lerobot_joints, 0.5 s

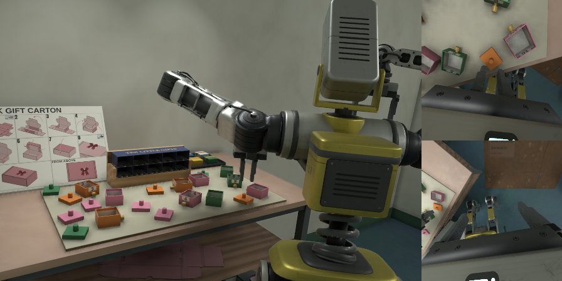R joints 148 45 -116 106 -48 97 -125, 352 -197 342, 0 0 -100, 0 -100 0, 110. L joints 120 56 -125 136 -85 72 -100, 303 202 99, 0 0 -100, 10 -100 0, 25. Torso joints 362. Base. Camera -832 280 490, 97 5 -23, 7 -99 9
{"right_j1.pos": 148.2, "right_j2.pos": 45.0, "right_j3.pos": -116.2, "right_j4.pos": 106.2, "right_j5.pos": -48.0, "right_j6.pos": 97.2, "right_j7.pos": -125.4, "right_grip.pos": 100, "left_j1.pos": 120.0, "left_j2.pos": 56.2, "left_j3.pos": -125.0, "left_j4.pos": 136.4, "left_j5.pos": -85.1, "left_j6.pos": 72.2, "left_j7.pos": -100.0, "left_grip.pos": 23, "t1.pos": 361.8, "forward.pos": 0.0, "left.pos": 0.0, "turn_left.pos": 0.0}

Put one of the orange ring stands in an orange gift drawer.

{"right_j1.pos": 148.2, "right_j2.pos": 45.0, "right_j3.pos": -116.2, "right_j4.pos": 106.3, "right_j5.pos": -48.0, "right_j6.pos": 97.1, "right_j7.pos": -125.4, "right_grip.pos": 100, "left_j1.pos": 112.1, "left_j2.pos": 56.5, "left_j3.pos": -124.3, "left_j4.pos": 135.7, "left_j5.pos": -92.5, "left_j6.pos": 70.8, "left_j7.pos": -98.4, "left_grip.pos": 23, "t1.pos": 362.3, "forward.pos": 0.0, "left.pos": 0.0, "turn_left.pos": 0.0}
